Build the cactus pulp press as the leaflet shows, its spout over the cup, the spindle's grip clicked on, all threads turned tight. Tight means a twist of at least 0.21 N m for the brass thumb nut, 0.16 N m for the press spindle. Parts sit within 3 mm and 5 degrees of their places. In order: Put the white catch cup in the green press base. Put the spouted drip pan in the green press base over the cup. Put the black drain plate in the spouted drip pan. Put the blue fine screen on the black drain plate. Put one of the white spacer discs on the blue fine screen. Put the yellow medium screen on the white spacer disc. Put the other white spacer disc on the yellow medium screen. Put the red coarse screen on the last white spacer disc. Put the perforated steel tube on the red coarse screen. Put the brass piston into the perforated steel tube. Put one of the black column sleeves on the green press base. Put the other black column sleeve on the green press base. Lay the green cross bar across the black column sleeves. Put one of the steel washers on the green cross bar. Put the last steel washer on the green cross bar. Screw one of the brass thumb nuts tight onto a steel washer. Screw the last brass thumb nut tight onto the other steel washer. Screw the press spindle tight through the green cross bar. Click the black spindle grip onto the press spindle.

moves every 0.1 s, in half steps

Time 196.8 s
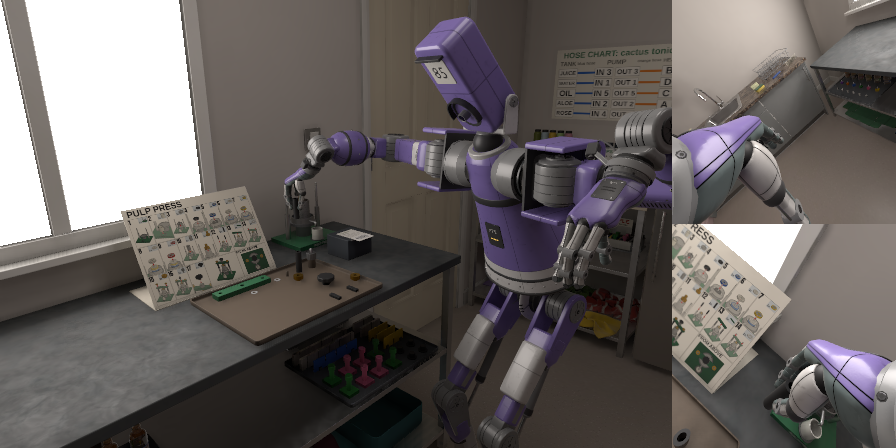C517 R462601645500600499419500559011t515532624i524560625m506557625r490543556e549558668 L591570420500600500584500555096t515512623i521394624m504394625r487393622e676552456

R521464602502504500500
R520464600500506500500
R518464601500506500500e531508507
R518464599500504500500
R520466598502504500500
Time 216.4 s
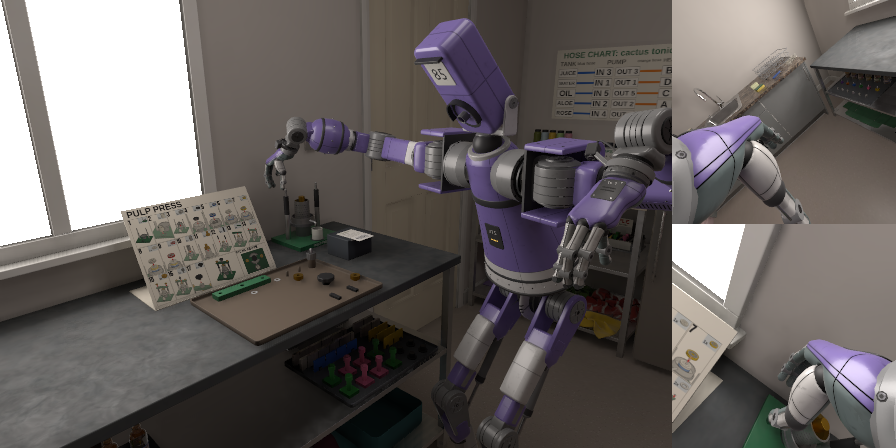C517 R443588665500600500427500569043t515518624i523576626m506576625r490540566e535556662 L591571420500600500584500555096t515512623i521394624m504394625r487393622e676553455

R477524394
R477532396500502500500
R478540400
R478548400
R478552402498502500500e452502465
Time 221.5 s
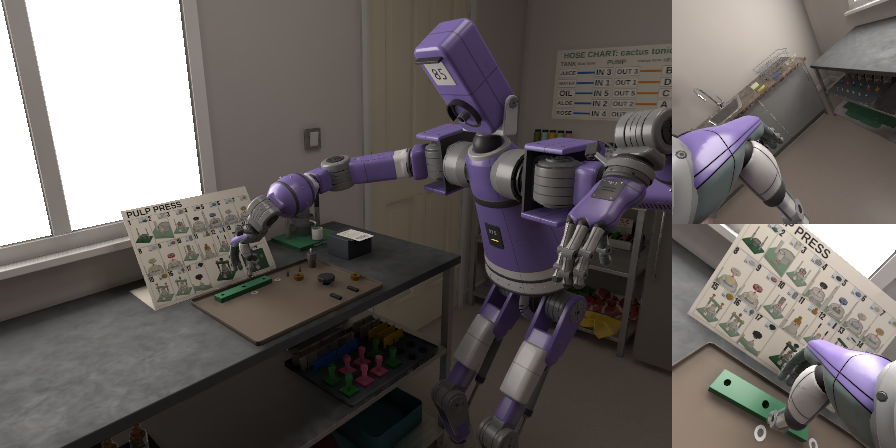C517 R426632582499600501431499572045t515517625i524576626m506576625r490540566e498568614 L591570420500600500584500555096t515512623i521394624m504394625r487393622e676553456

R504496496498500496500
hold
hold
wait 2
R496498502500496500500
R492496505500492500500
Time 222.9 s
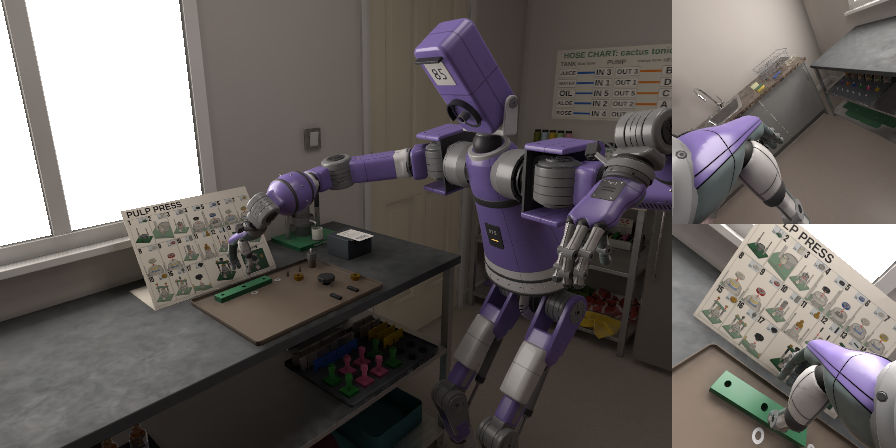C517 R425631582499600500428499569044t515517624i524576626m506576625r490540566e498568615 L591571420500600500584500555096t515512623i521394624m504394625r487393622e676553456

R502516500
R502534498
R502546498500500498500
R500548498
R500544500
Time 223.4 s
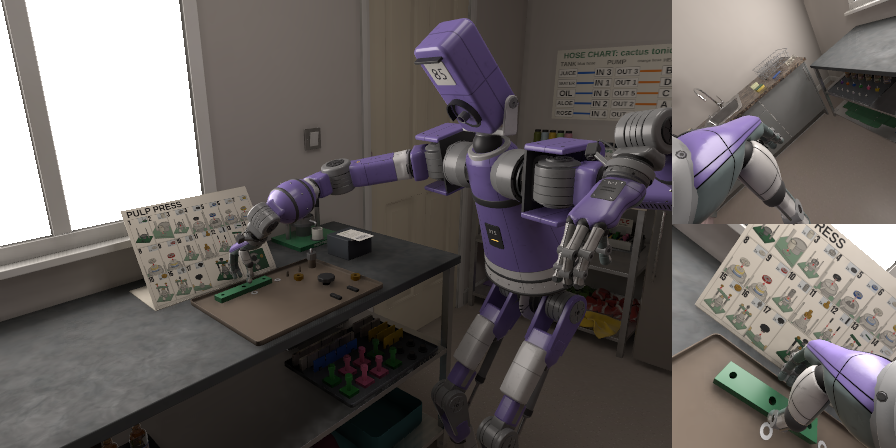C517 R425639582500600500428500569044t515517624i524576626m506576625r490540566e498572613 L591571420500600500584500555096t515512623i521394624m504394625r487393622e676553456

R500536502
R500524500
R500516500
hold
hold
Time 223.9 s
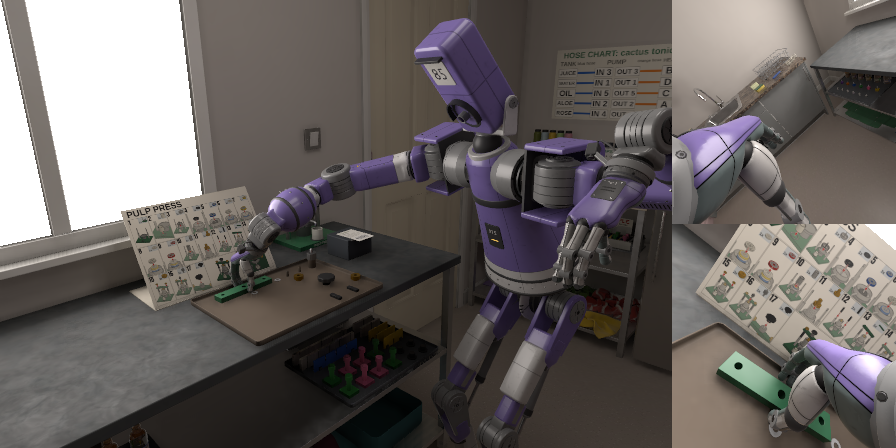C517 R425645582500600500428500569044t515517624i524576626m506576625r490540566e499575611 L591571420500600500584500555096t515512623i521394624m504394625r487393622e676553456

hold
Rt500504500i500494500m500495500
hold
Rm500495500
Rt500504500i500494500m500495500
Ri500494500m500495500
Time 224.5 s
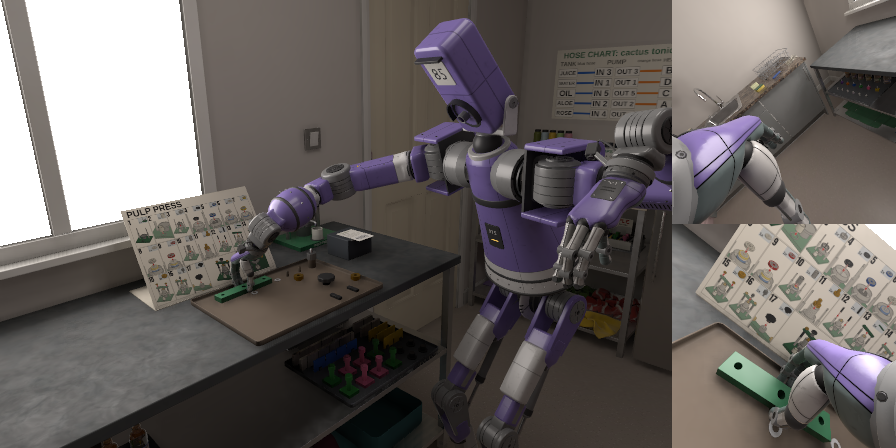C517 R425645582500600500428500569035t516521624i524571626m506571626r490540566e499575611 L591571420500600500584500555096t515512623i521394624m504394625r487393622e676553456

Rt499504500i500499499m500499499
Rt500505499i500496498m500497498
Rt501516497i499491498m500492497r500500497
Rt502526492i498485496m500487495
Rt502527492i498485496m500486495r500500497
Rt502528491i498484495m500485495r500500497
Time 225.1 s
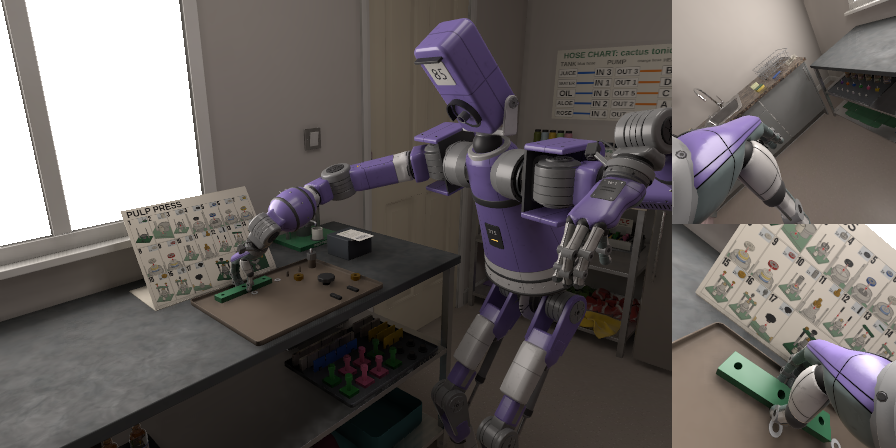C517 R425645582500600500428500569030t515523624i524569625m506569625r490540563e499575611 L591571420500600500584500555096t515512623i521394624m504394625r487393622e676553456

Rr500500497
hold
Ri498484496r500500497
hold
R500490500
R500474500t503527491r500501498
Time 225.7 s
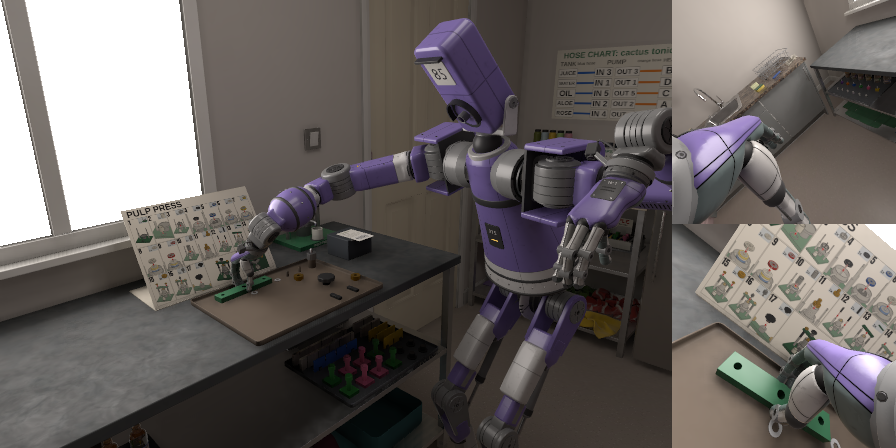C517 R425645582501600500428500569030t515523624i524568626m507569625r490540559e499575612 L591571420500600500584500555096t515512623i521394624m504394625r487393622e676553456

R498456500e499474512
R498444500e499468514
R500434498t503528491r500501499e499470514
R502438500e499474512
R500448500e499478508
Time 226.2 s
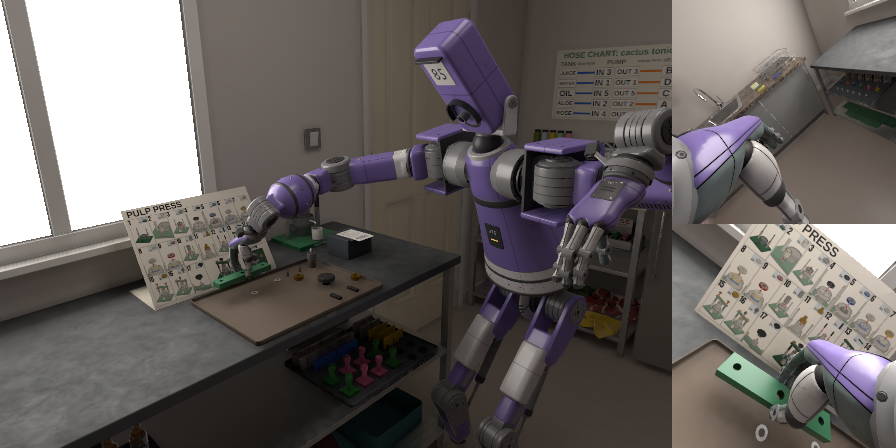C517 R425632582500600500428500569030t516523624i524568626m507568625r490542557e498568615 L591570420500600500584500555096t515512623i521394624m504394625r487393622e676553456

R500464500r500501499e501486506
R500478500e500492504
R500488500e502496504
Re500498500
hold
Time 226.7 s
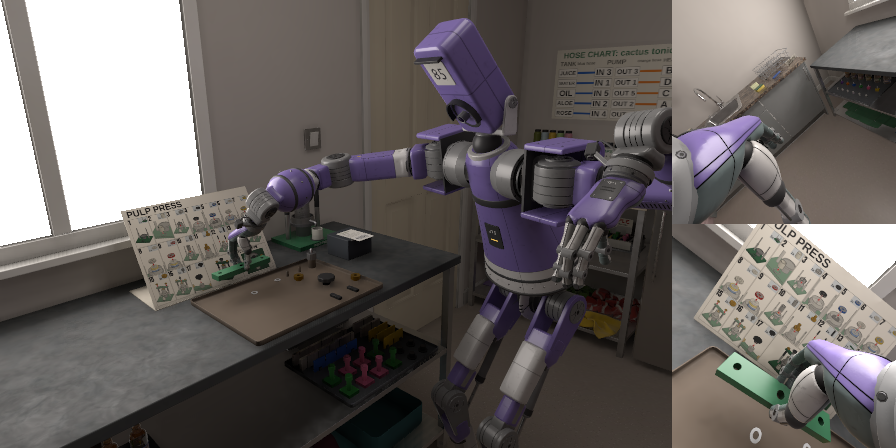C517 R425628582500600500428500569030t516523624i524568626m507568625r490543556e498567615 L591570420500600500584500555096t515512623i521394624m504394625r487393622e676552456

hold
hold
R505488514
R511478529
R516466553
R521458570498500500500
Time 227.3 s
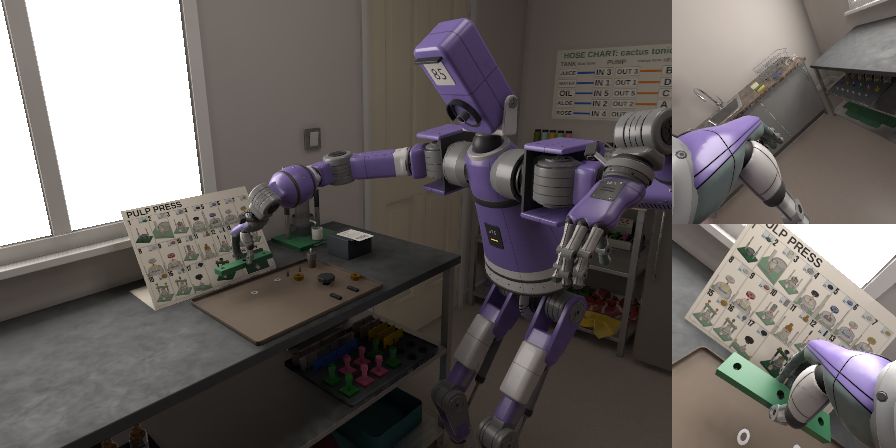C517 R427625588500600500428500569030t516523624i524568626m507568625r490543556e500565622 L591571420500600500584500555096t515512623i521394624m504394625r487393622e676552456

R527450586
R530444593
R530442593500502500500
R530444595
R530444593
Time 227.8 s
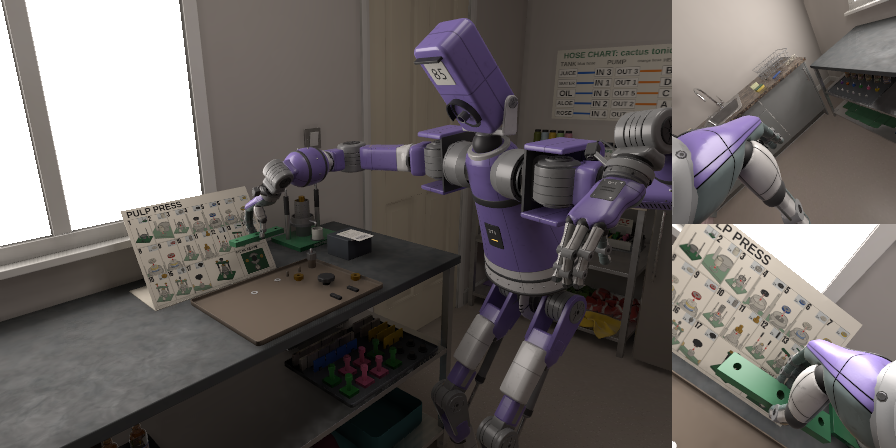C517 R434612612500600500428500570030t516523624i524568626m507568625r490543556e512560642 L591571420500600500584500555096t515512623i521394624m504394625r487393622e676552456

R532444597
R532442597500502500500
R530442597
R530442597
R530444593
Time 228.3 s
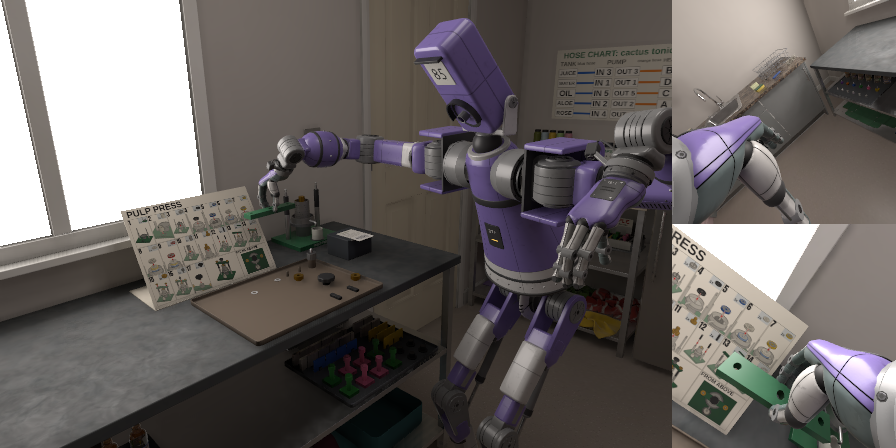C517 R442598638500600500429500570030t516523624i524568626m507568625r490543556e527557657 L591570420500600500584500555096t515512623i521394624m504394625r487393622e676552456

R530444595500502500500
R530444595
R533448601
R533456601500502500500e540506522
R533466601e536508518
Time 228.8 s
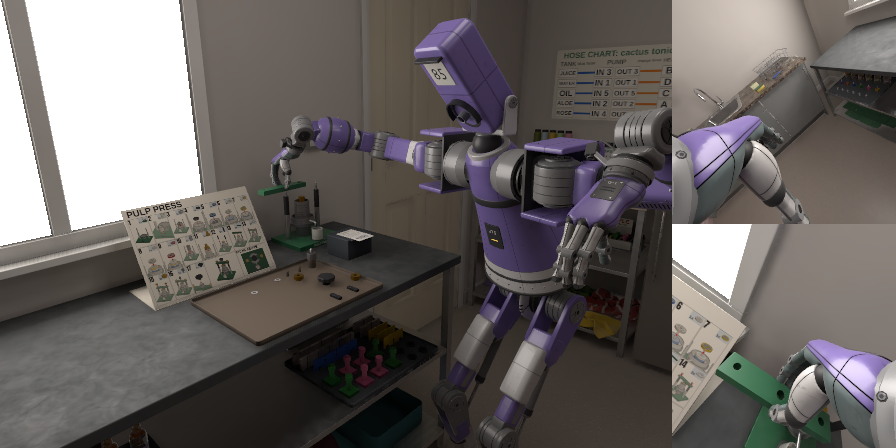C517 R450585664500600499430500571030t516523624i524568626m507568625r490543556e539556664 L591571420500600500584500555096t515512623i521394624m504394625r487393622e676553455

R533474605e534512517
R533482605e531506513
R533492607502502500500
R533494601
R529498589
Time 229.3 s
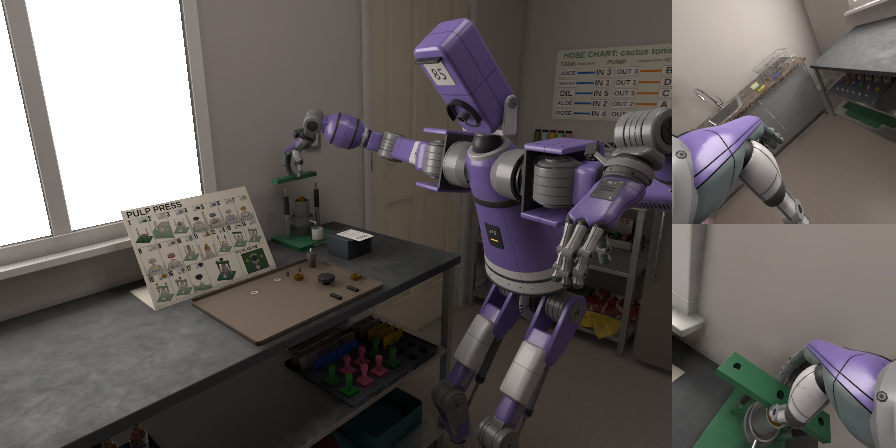C517 R458582692500600500431500572030t516523624i524568626m507568625r490543556e547558668 L591570420500600500584500555096t515512623i521394624m504394625r487393622e676553456

R523510568500502500500
R515524545
R506524521
R503518508
hold
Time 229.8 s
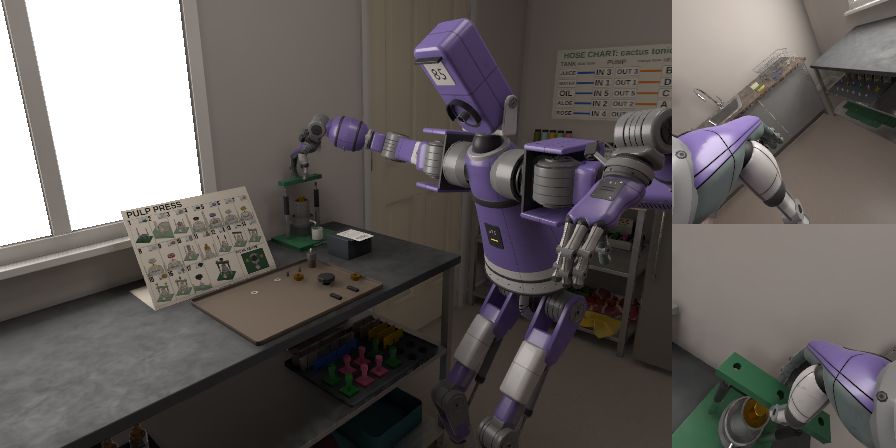C517 R462588703500600499431501573030t516523624i524568626m507568625r490543556e550558669 L591570420500600500584500555096t515512623i521394624m504394625r487393622e676553456

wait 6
R502494498
hold
R502494498
hold
hold
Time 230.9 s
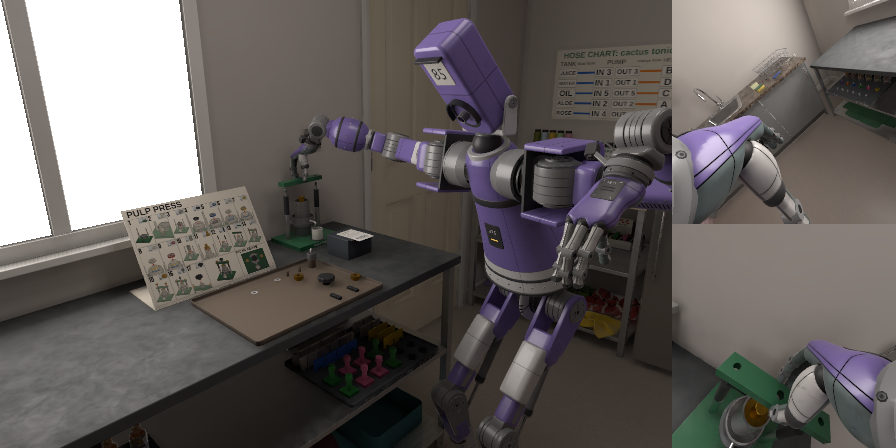C517 R462589703500600500431500573030t516523624i524568626m507568625r490543556e550558669 L591570420500600500584500555096t515512623i521394624m504394625r487393622e676553455

R502504498
R502514496500498500500
R502514498
R502508500
R502502500
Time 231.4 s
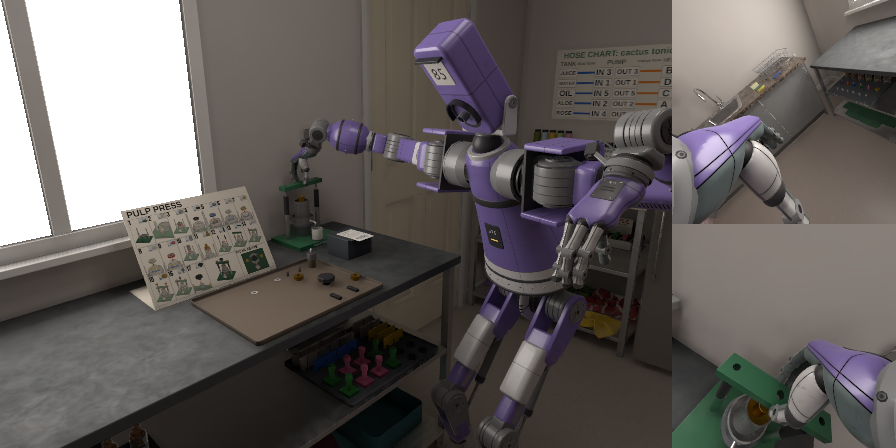C517 R462592703500600500431500572030t516523624i524568626m507568625r490543556e551558669 L591570420500600500584500555096t515512623i521394624m504394625r487393622e676553456

hold
hold
R500512498
R500526498
R502524500
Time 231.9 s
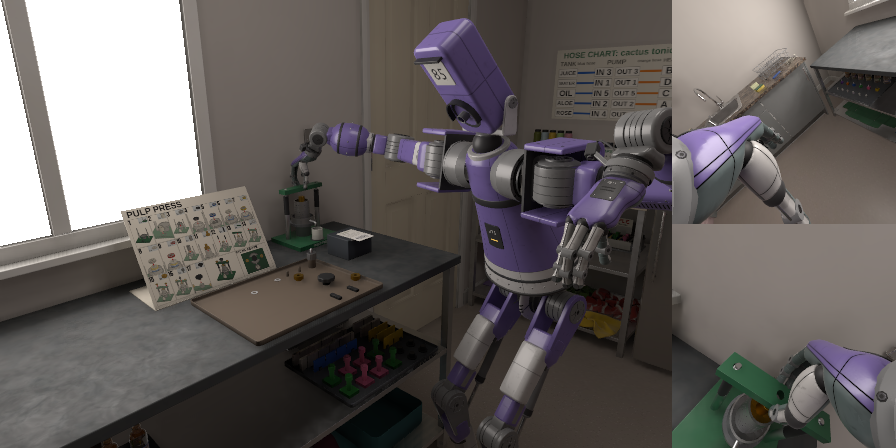C517 R462597703500600500431501572030t516523624i524568626m507568625r490543556e552559669 L591570420500600500584500555096t515512623i521394624m504394625r487393622e676553455

R502514500
hold
hold
hold
R500500498t501515496i499492498m499493498
Rt500501500i500500501m500499500
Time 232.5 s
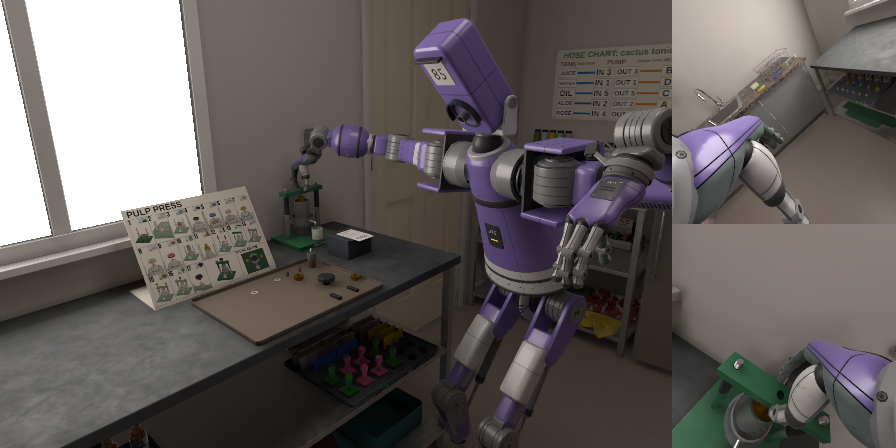C517 R462599703500600500431500572030t516523624i524568626m507568625r490543556e553559669 L591570420500600500584500555096t515512623i521394624m504394625r487393622e676553456

Rt500499500i500501500m500501500
R502498500t500499500i500502500m500502500
Rt500498499i500502499m500502499
Rt500498500i500502500m500502500
Rt500494500i500507500m500506500r500499504
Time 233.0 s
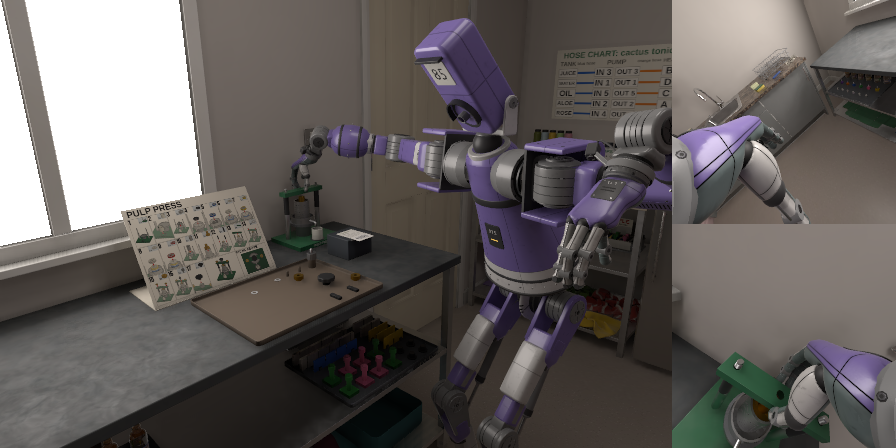C517 R462598703500600500431500572037t516520624i524572626m507571625r490543556e553559669 L591571420500600500584500555096t515512623i521394624m504394625r487393622e676553456

Rt499497501i500505500m500505500r500497506
Rt499498500r500497507
Rr500499506
R500492500t500501500r500500504
R500476500r500500503
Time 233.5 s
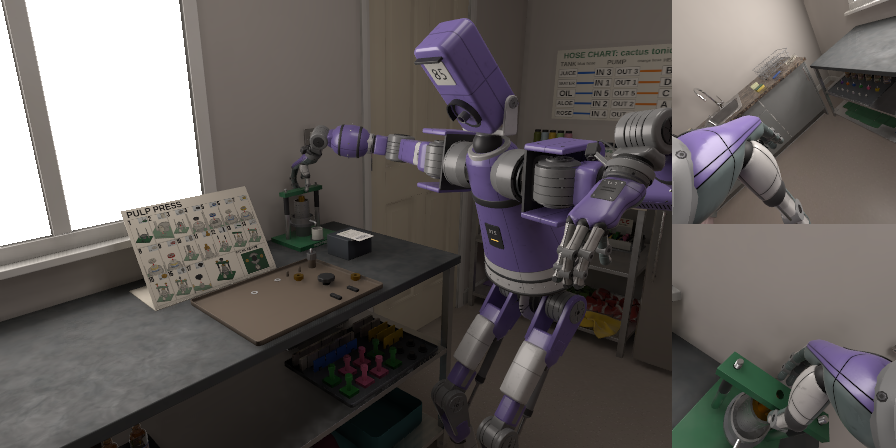C517 R462598703500600500431500572045t515517624i524576626m507576625r490540564e553559669 L591571420500600500584500555096t515512623i521394624m504394625r487393622e676553455

R500460500e490502499
R500448500r500500501
R498448498
R500456500
R500466500
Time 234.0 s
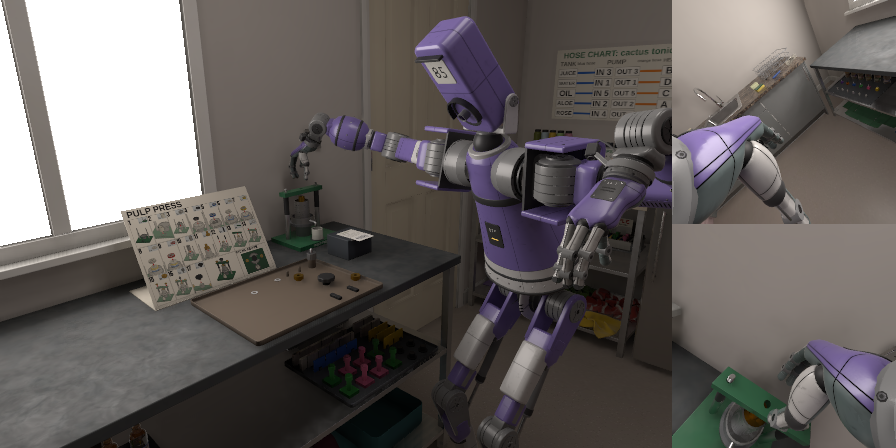C517 R462586703500600499431500572044t515517625i524576626m507576625r490540566e550558668 L591571420500600500584500555096t515512623i521394624m504394625r487393622e676552456

R500478500
R500490500
R500496500
hold
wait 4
R500502502
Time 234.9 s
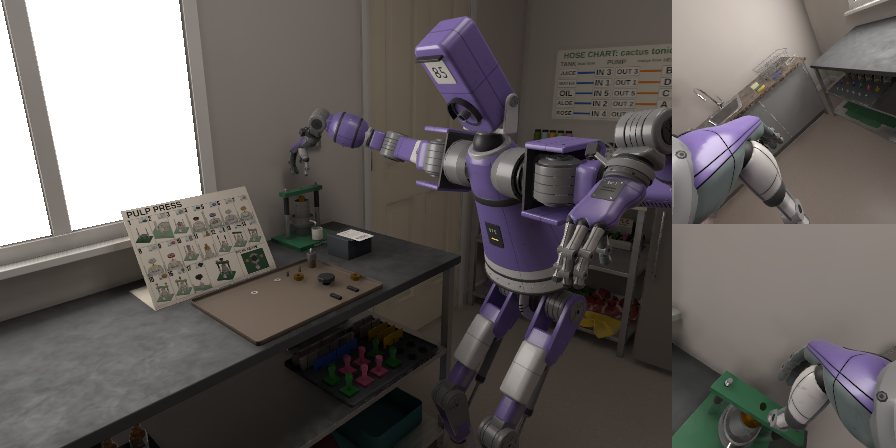C517 R462583703500600500431500572044t515517625i524576626m507576625r490540566e549557668 L591571420500600500584500555096t515512623i521394624m504394625r487393622e676552456

hold
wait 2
Rt499499500i499501500m499499499
Rt500493501i498509501m499490495
Rt500483501i495519501m498475479
Rt500475499i495524499m500469460
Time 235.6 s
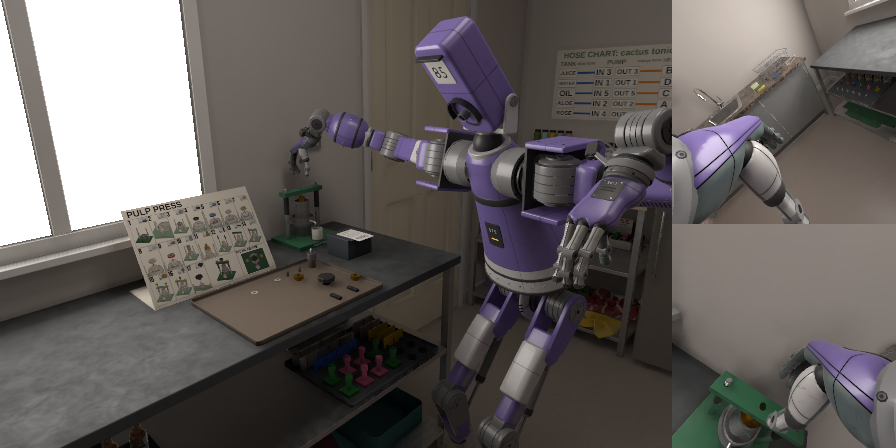C517 R462583703500600500431500572049t515511626i522586627m505565619r490540566e549557668 L591571420500600500584500555096t515512623i521394624m504394625r487393622e676552456

Rt500477498i494520497m501480461
Ri495511497m501491473
Rm500499488
Rm500499494
Rm500500496
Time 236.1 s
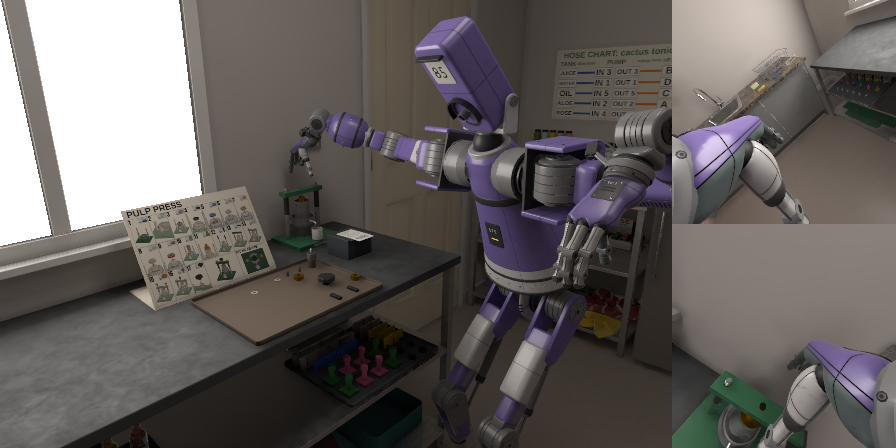C517 R462583703500600500431500572071t515488623i515605624m506544577r490540566e549557668 L591571420500600500584500555096t515512623i521394624m504394625r487393622e676552456

R497500492t500510501i500495501
R494500479t500515501i500490502
R490500457t500515498i500485500
R485500431500502500500t500511493i500486495
R481500412500504500500t501511486i500488490
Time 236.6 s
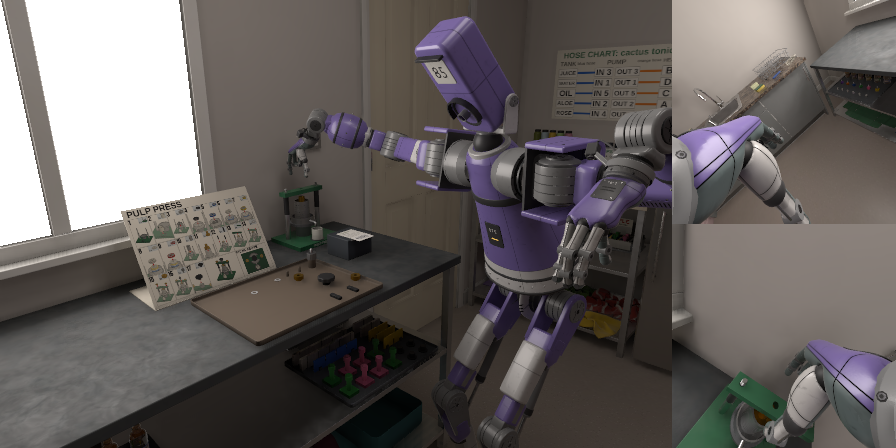C517 R460583694500600500431500572046t515505622i515589624m506544574r490540566e549557668 L591570420500600500584500555096t515512623i521394624m504394625r487393622e676552456

R475500398t501511485i501489483
R473506390500502500500t501510488i501490487e469502489
R472512388500502500500t501512494i501490492
R475522390500504500500t500504500i500500501
R475530394t500506498i501494498m500500498r500500498
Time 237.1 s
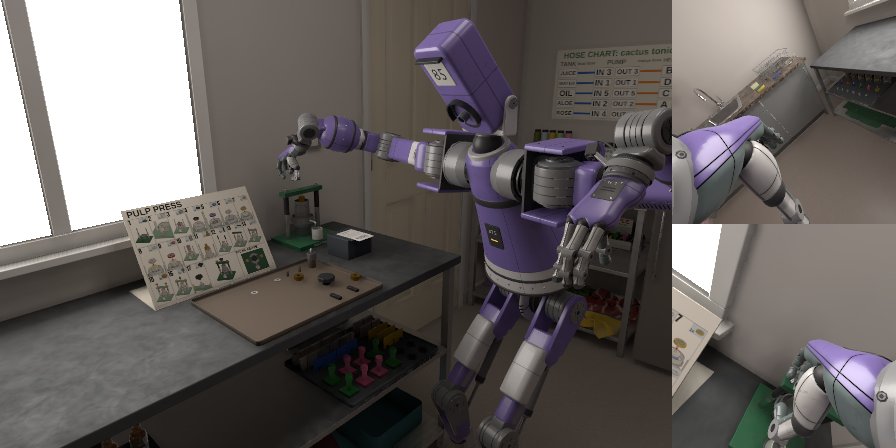C517 R454585666499600501433499575022t517521607i516574608m506544574r490540566e542557665 L591570420500600500584500555096t515512623i521394624m504394625r487393622e676553455

R475542398t500501500i501496500m501500500r500501500
R478548404498502498500r500500501
R478556402t500500501i500498500m500500501r500500501
R478556404500502500500t500501499i500497499
R478558404500502500500t501507498i501492497m500500497r500500497
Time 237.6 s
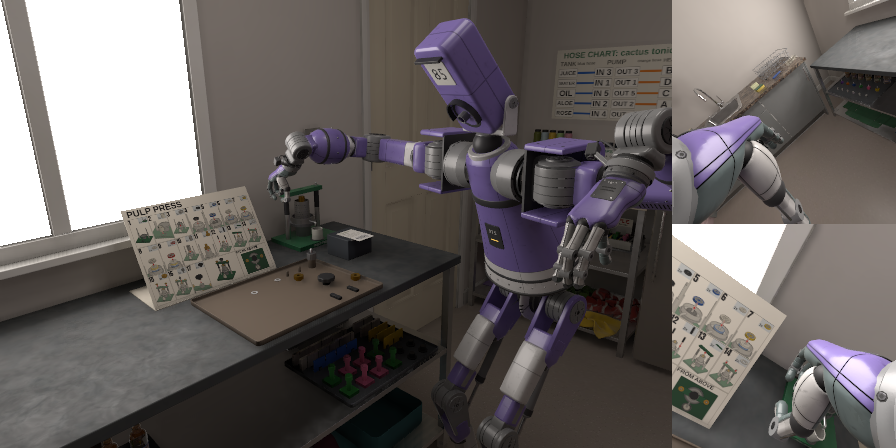C517 R448599640500600501435500576018t517523607i517570607m506544574r490540566e529557659 L591570420500600500584500555096t515512623i521394624m504394625r487393622e676553455

R478556406498504500500t500500499i500499500m499500500r500500499
R476558404t500500501i499502501m500500501r500500501
R476556406500502500500i499504502m500500502r500500502e442510446
R478558404500502500500e441508440
R478556404
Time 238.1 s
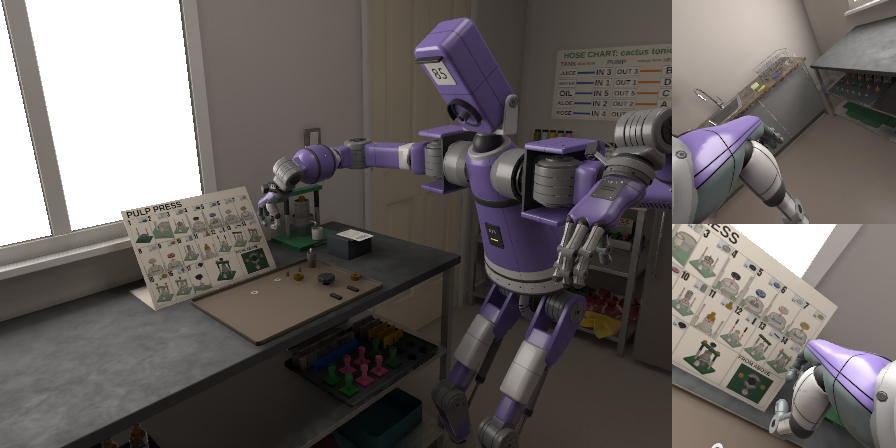C517 R442614614500600500437500578017t517525607i517569608m506544574r490540566e514559645 L591570420500600500584500555096t515512623i521394624m504394625r487393622e676552456

R478556406500502500500
R478558404
R478556406500502502500
R481552412500502502500
R484544425
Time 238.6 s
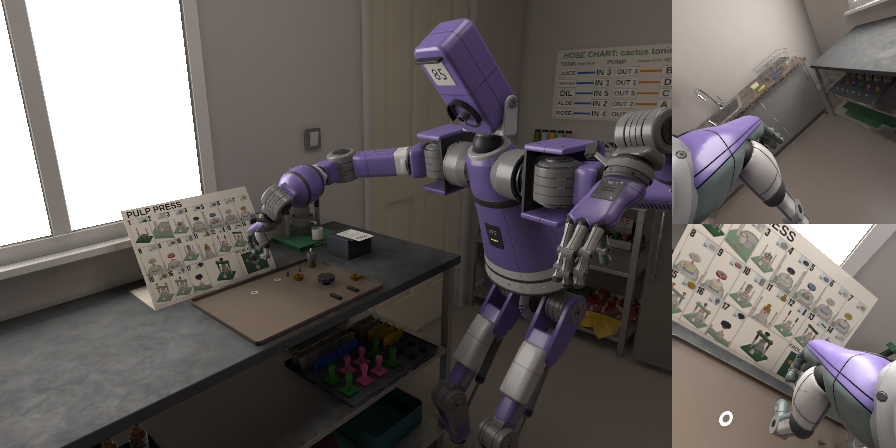C517 R436629590500600500438500579017t517525607i517569608m506544574r490540566e502566625 L591571420500600500584500555096t515512623i521394624m504394625r487393622e676553455

R486534441500502500500
R490524457
R493518471
R497510486
R499504494
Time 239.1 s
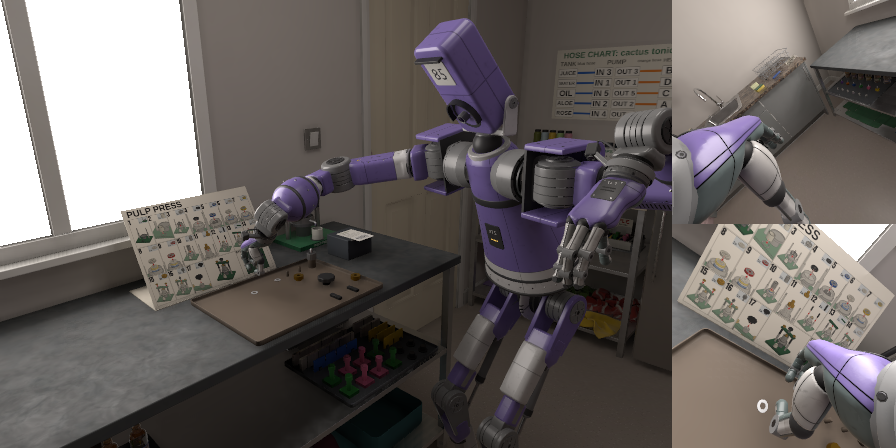C517 R433635579500600501439500579017t517525607i517569608m506544574r490540566e498570614 L591571420500600500584500555096t515512623i521394624m504394625r487393622e676553455

hold
hold
hold
hold
R500518500e500500496
R500536498498500500500
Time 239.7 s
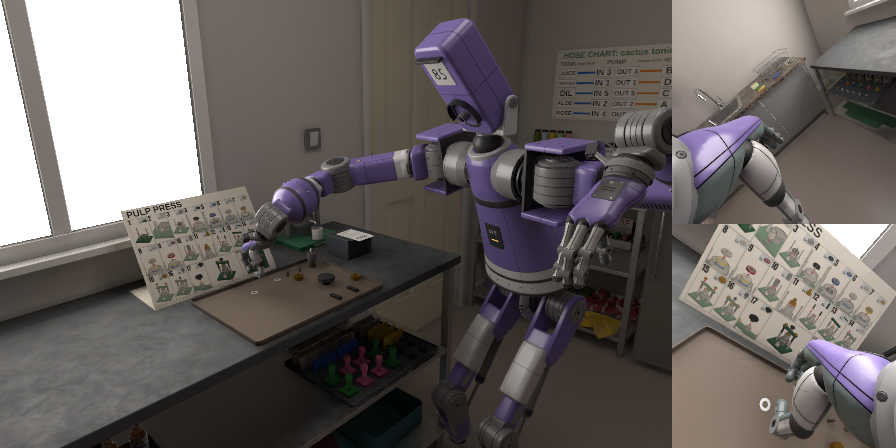C517 R434637579500600500439500579017t517525607i517569608m506544574r490540566e498570614 L591570420500600500584500555096t515512623i521394624m504394625r487393622e676553455

R500550498
R500556500
R502550500
R502538500
R500528500
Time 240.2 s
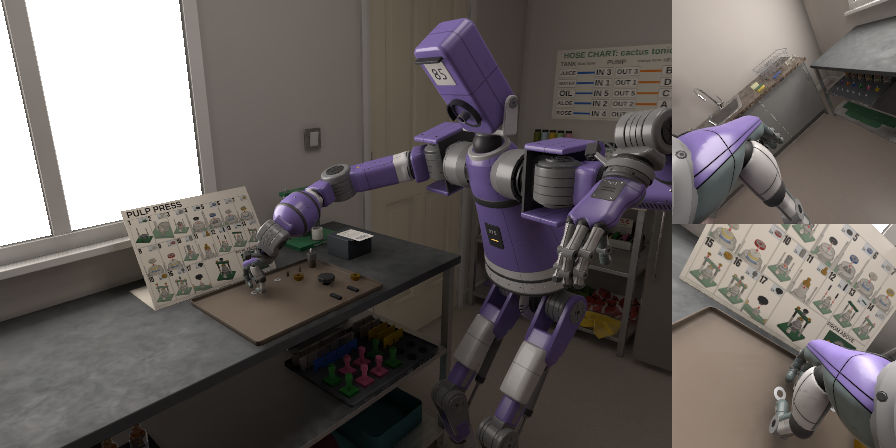C517 R434650579500600500439500579017t517525607i517569608m506544574r490540566e499575611 L591571420500600500584500555096t515512623i521394624m504394625r487393622e676553456

R500520500
hold
hold
Rt500503499i500497500
Rt501505499i501495500
hold
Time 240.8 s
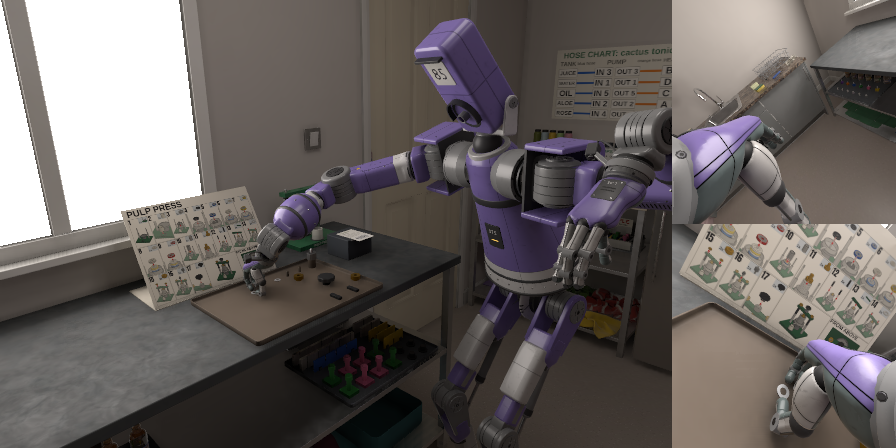C517 R434651579500600500439500579012t517528606i518566607m506544574r490540566e499577610 L591571420500600500584500555096t515512623i521394624m504394625r487393622e676553456

Ri501495500
Rt500502500i500496500
Ri500496501
Rt500502501i500496501
Rt500503500i500496500
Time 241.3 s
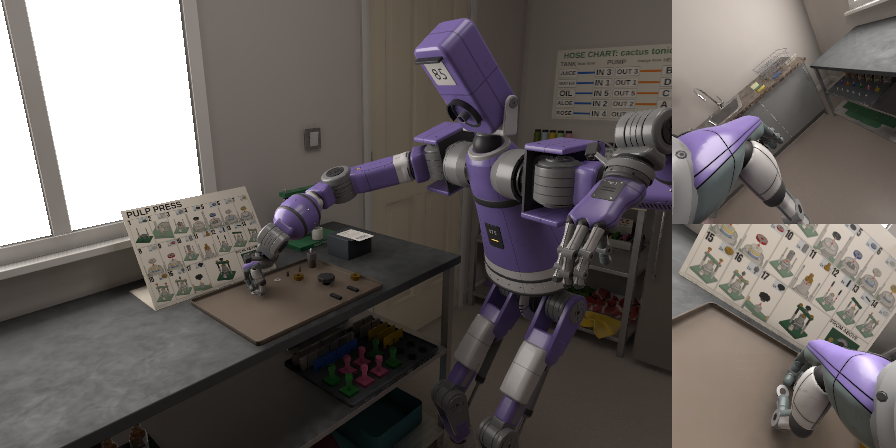C517 R434651579500600500439500579006t517531607i518560608m506544574r490540566e499577610 L591571420500600500584500555096t515512623i521394624m504394625r487393622e676553456

Rt500501500i500499500
Rt500503498i500497498m500500499r500500499
Rt501504498i501496498m500500497r500500497
hold
R500502500m500500497r500500497
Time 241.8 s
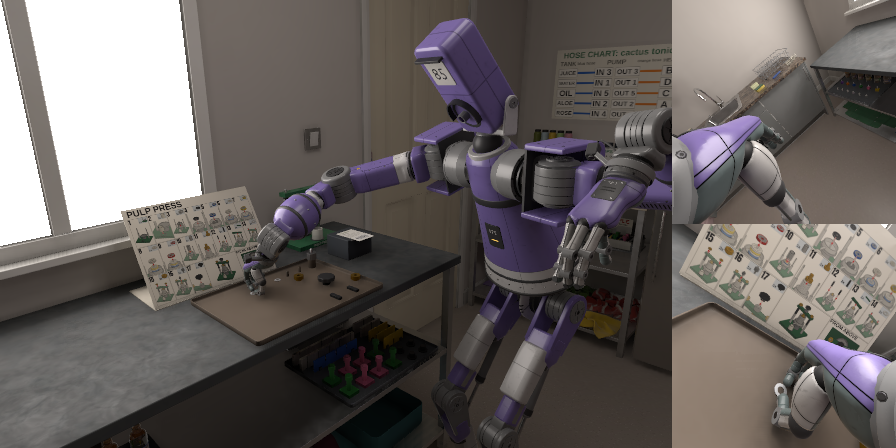C517 R434651579500600500439500579005t518532607i518560608m506544572r490540564e499577610 L591571420500600500584500555096t515512623i521394624m504394625r487393622e676553456

Rt500503498m500500497r500500497
Rm500500497
Rm500500497r500500497
R500494500
R500488500m500500497r500501497
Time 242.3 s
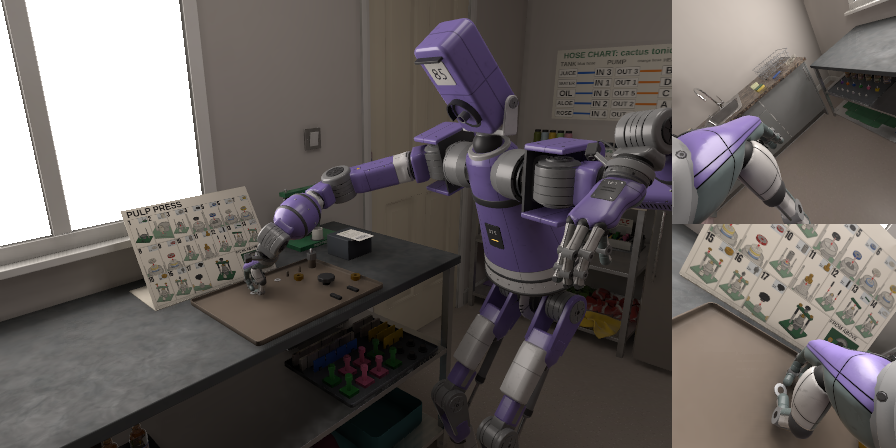C517 R434650579500600500439500579005t518532606i518560608m506544568r490540560e499577610 L591571420500600500584500555096t515512623i521394624m504394625r487393622e676553456

R498482500
R500480500
R500480500m500501498r500501499
R500480500
R500474500
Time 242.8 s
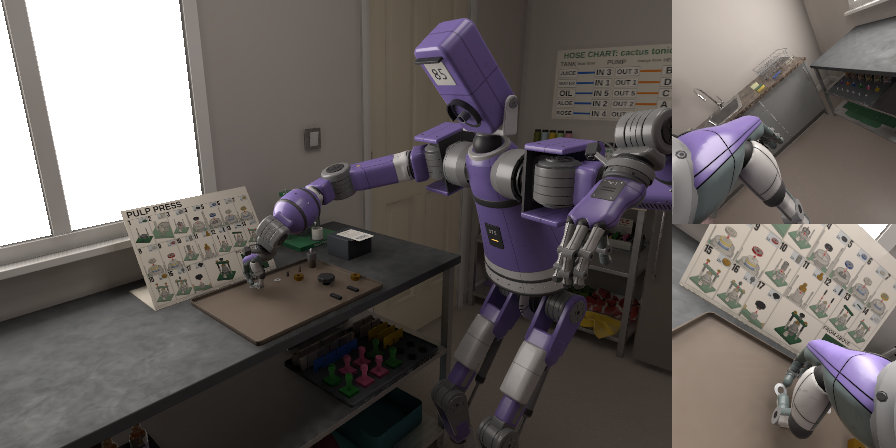C517 R434645579500600500439500579005t518532606i518560608m506545564r490542557e499574612 L591571420500600500584500555096t515512623i521394624m504394625r487393622e676553456

R500466500e497478506
R500456500
R500452500
R500462500
R500476500
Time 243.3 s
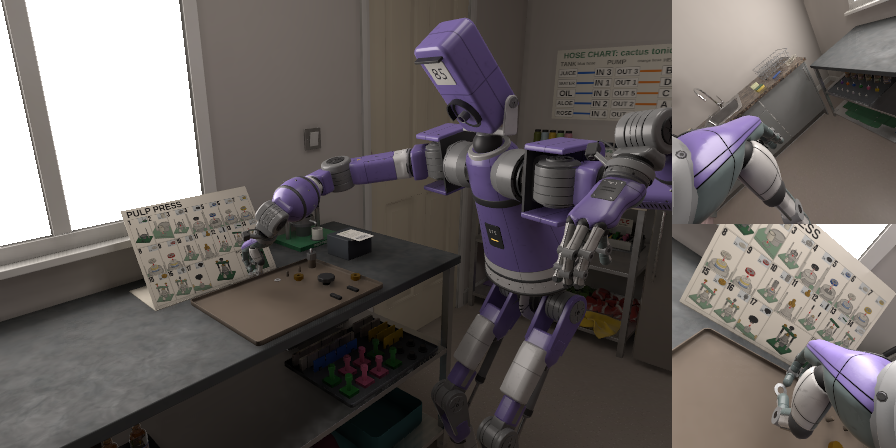C517 R434635579500600500439500579005t518532606i518560608m506545564r490542557e498569614 L591571420500600500584500555096t515512623i521394624m504394625r487393622e676552456

R500488500
hold
hold
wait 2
R503494512
R509488527
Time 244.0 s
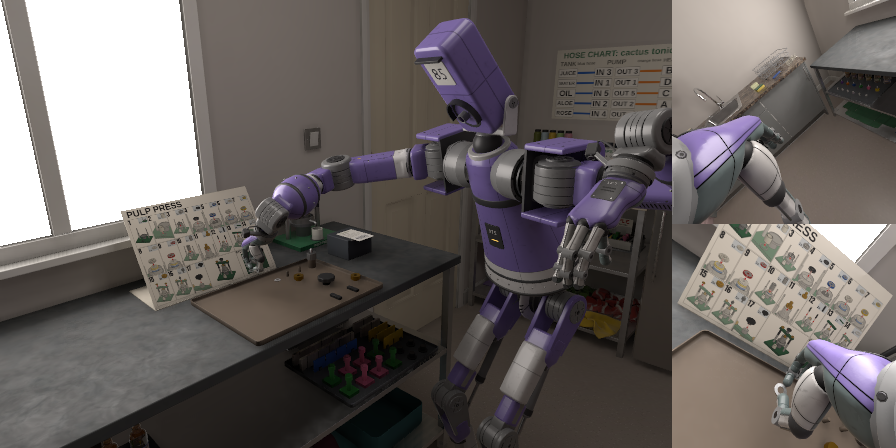C517 R434633581500600500439500579005t518532606i518560608m506545564r490542557e499568615 L591571420500600500584500555096t515512623i521394624m504394625r487393622e676553456

R515476549
R521468566
R525462582500498500500
R527458590
R530454595
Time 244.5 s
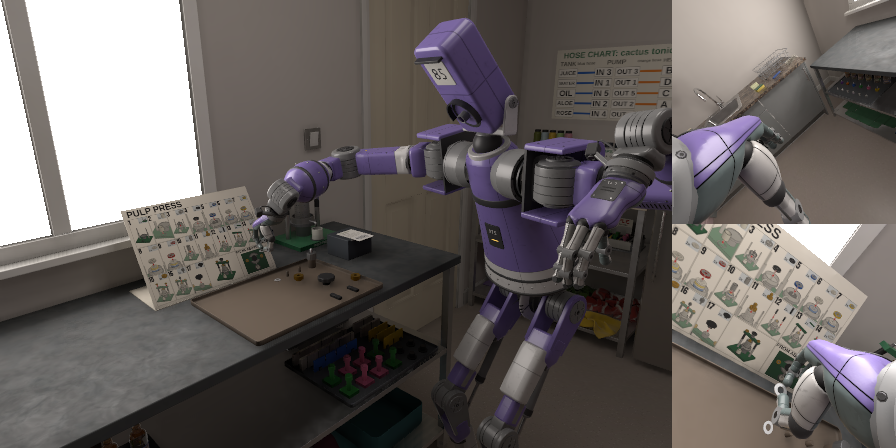C517 R440625598499600500438500579005t518532606i518560608m506545564r490542557e506564634 L591571420500600500584500555096t515512623i521394624m504394625r487393622e676553456

R530456593
R530456595502498498500
R530454595
R530456593500498500500
R530456595
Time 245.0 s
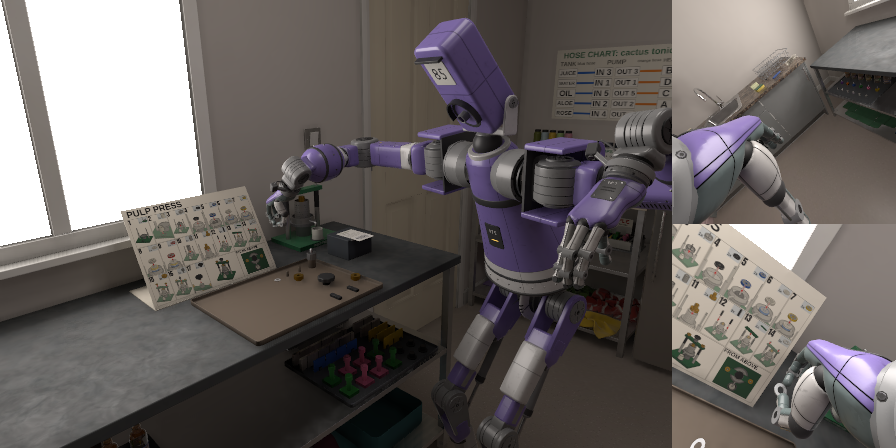C517 R448613623500600500437500578005t518532606i518560608m506545564r490542557e521559653 L591571420500600500584500555096t515512623i521394624m504394625r487393622e676553456

R530456595500498500500
R530456593
R530454593
R530454595500498498500e562500536
R530456595e557506528
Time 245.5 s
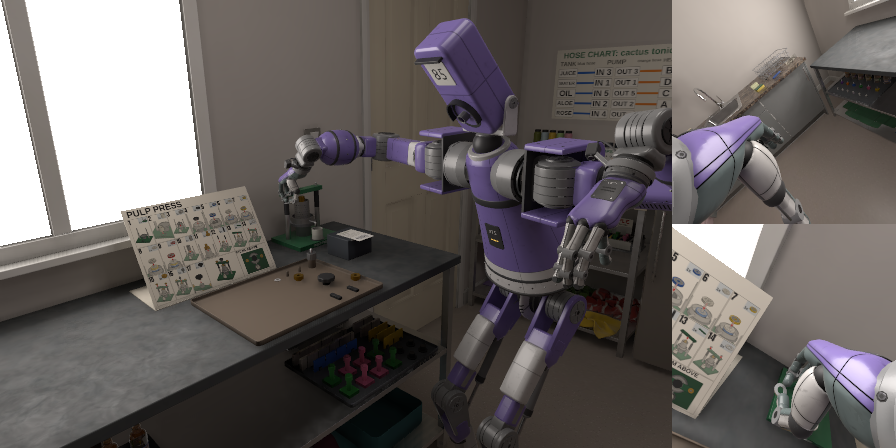C517 R456599651500600500436500577005t518532606i518560608m506545564r490542557e539556664 L591571420500600500584500555096t515512623i521394624m504394625r487393622e676553456

R530458593
R530460595502498500500
R530462599
R530468599
R530476599
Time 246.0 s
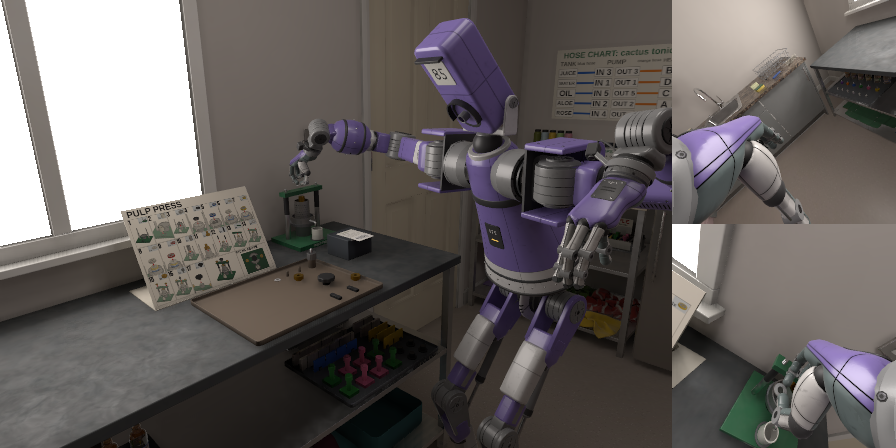C517 R464590677500600500435500576005t518532606i518560608m506545564r490542557e553557669 L591571420500600500584500555096t515512623i521394624m504394625r487393622e676553456

R533484603500498500500
R533490603e533510507
R533496605
R533500605500498502500
R530502595
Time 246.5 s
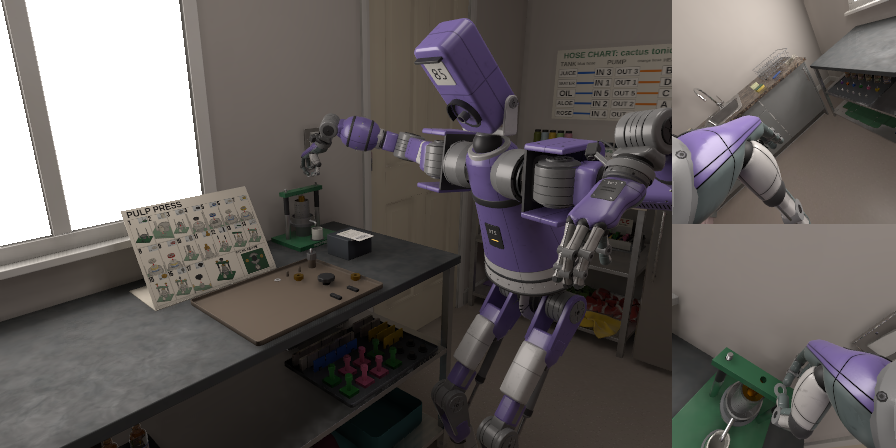C517 R473588704500600499433500574005t518532606i518560608m506545564r490542557e561558671 L591571420500600500584500555096t515512623i521394624m504394625r487393622e676553456

R529504585
R521516564502500500500
R512528541
R504530520
R503522508
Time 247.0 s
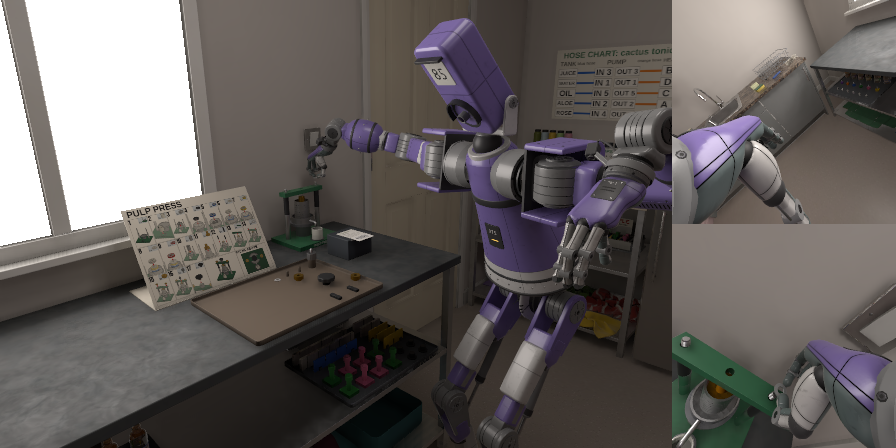C517 R477593716500600500433500574005t518532606i518560608m506545564r490542557e562559671 L591570420500600500584500555096t515512623i521394624m504394625r487393622e676553456

Rt499502499i501494497
hold
hold
hold
Ri501495498
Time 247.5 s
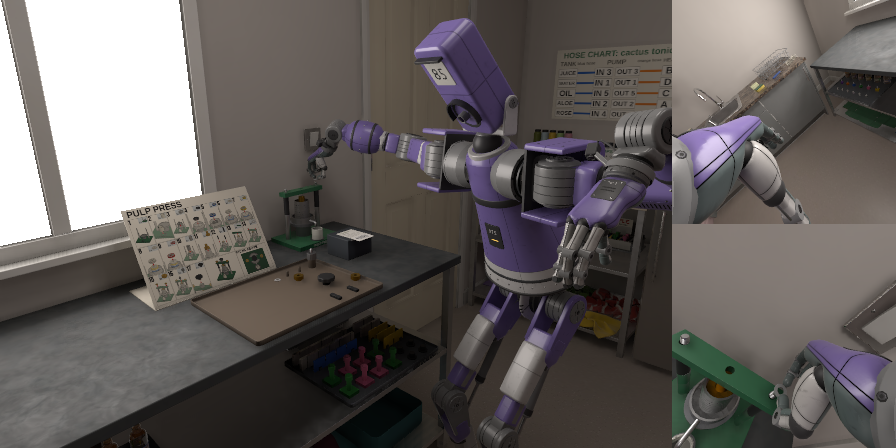C517 R477594717500600500433500574005t517532607i518560608m506545564r490542557e563559671 L591571420500600500584500555096t515512623i521394624m504394625r487393622e676553456

Rt500501499i500497498m500500501r500500501
Rm500499502r500500502
Rm500499503
R498502500r500499502
R498510500
